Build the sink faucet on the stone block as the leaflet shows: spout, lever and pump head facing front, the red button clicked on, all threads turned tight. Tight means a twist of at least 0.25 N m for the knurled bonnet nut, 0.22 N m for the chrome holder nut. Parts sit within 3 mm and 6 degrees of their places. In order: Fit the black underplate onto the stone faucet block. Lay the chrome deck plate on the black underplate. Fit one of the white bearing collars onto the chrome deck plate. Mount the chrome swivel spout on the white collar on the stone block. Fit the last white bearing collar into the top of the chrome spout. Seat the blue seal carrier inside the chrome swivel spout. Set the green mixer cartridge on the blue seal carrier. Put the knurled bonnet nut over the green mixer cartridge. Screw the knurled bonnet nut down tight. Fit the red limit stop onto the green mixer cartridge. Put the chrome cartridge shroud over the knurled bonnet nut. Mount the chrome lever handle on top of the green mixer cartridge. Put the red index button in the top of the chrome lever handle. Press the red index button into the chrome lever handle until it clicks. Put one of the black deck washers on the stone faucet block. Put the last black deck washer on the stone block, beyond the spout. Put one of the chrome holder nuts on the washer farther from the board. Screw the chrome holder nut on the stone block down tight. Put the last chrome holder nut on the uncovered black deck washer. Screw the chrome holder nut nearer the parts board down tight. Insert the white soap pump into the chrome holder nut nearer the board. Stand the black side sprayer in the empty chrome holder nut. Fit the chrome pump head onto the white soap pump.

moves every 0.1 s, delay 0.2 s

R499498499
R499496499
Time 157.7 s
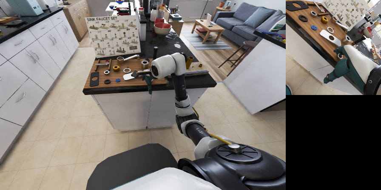C551 R505604355500600500470500595096t515488623i521606624m504606625r487607622l472604602e554615301 E483548

R499490498e502491499
R499481498501500500500e502483497
R499473498e501475497
R499471498e500473499
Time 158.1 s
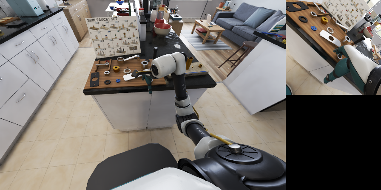C551 R505603355500600500470500595096t515488623i521606624m504606625r487607622l472604602e554614302 E483548

R499473499e500474499
R499476500e501476498
R500478499e502477497
R500479499e502478497
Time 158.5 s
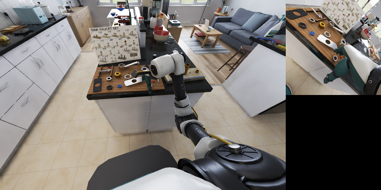C550 R504602358500600501470499595096t515488623i521606624m504606625r487607622l472604602e552615305 E483548

R499479499e502479497
R499479499e501478497
R499479498e502478497
R499479498e502478497
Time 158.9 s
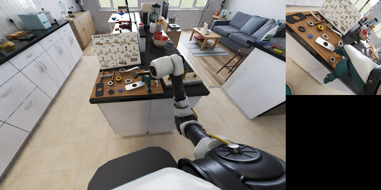C549 R503602360500600501470499595096t515488623i521606624m504606625r487607622l472604602e551615305 E483548

R499482499e502480495
R499488499e503484494
R499495499499500500500
hold
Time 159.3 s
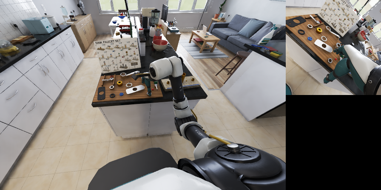C548 R503604362500600500470500595096t515488623i521606624m504606625r487607622l472604602e551616306 E483548

R499500499500500500500
hold
hold
R499497498
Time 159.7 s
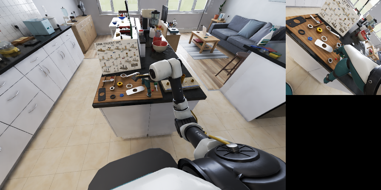C548 R503606362500600500470500595096t515488623i521606624m504606625r487607622l472604602e551615305 E483548

hold
hold
R498498499500501501500
R497498499500501502500
R497498499500502503500
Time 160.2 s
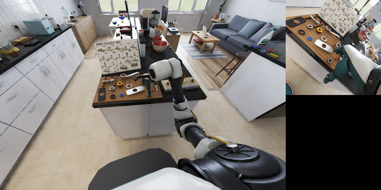C548 R503605362500600500470500595096t515488623i521606624m504606625r487607622l472604602e551615305 E483548

R496498498500502503500
R496499498500503504500
R495499498500503505500
R495499499499504505500
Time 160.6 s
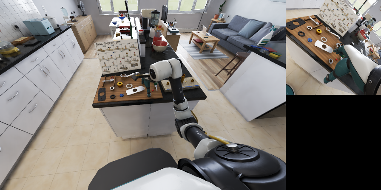C548 R502605362496600500472499596096t515488623i521606624m504606625r487607622l472604602e551616304 E483548

R494498499499504506500
R493498499499504507500
R493498498499505508500
R492498498499506508500
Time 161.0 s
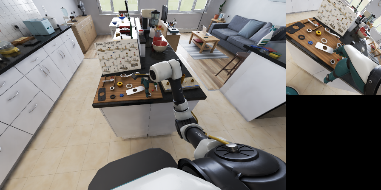C548 R500606362489599499477498597096t515488623i521606624m504606625r487607622l472604602e551616304 E483548

R492498498499506509500
R491498498498506510500
R491498497498506511500
R491498497498507512500
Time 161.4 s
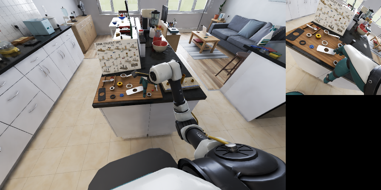C548 R496605362477597499485498599096t515488623i521606624m504606625r487607622l472604602e552617302 E483548

R491497497497507512500
R490497497496508513500
R489496497496508514500
R490496497495508515500
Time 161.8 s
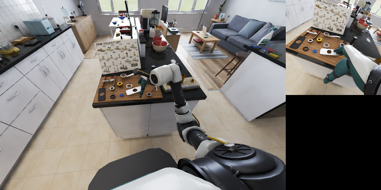C548 R492605361462592498495500600096t515488623i521606624m504606625r487607622l472604602e554618300 E483548

R490495497495508515500
R490495497494509516500
R489495496493509517500
R489494496493510518500
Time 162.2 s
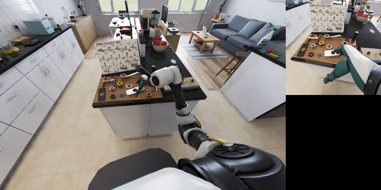C548 R488604360443582498506507600096t515488623i521606624m504606625r487607622l472604602e555619298 E483548

R490493496492510518500
R491492495491509519500
R491492496490509520500
R492492496489510520500
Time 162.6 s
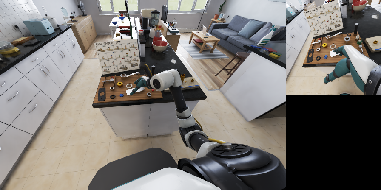C548 R483601359425566499516519597096t515488623i521606624m504606625r487607622l472604602e557621295 E483548

R492491496487510521500
R493490495486510522500
R494490495486510522500
R495490496485510522500
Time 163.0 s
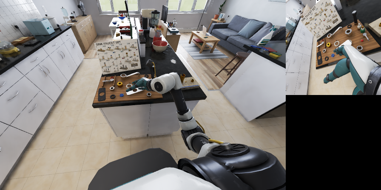C548 R479597358409541502520540589096t515488623i521606624m504606625r487607622l472604602e559622292 E483548

R496490496483510523500
R497490496482510524500
R498490496482509524500
R500490497481509524500
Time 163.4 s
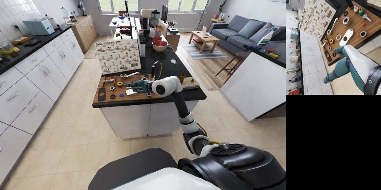C548 R477592357401509512514567573096t515488623i521606624m504606625r487607622l472604602e561624288 E483548

R501490497479509525500
R502490497477509526500
R503491497477508526500
R504492498476508526500
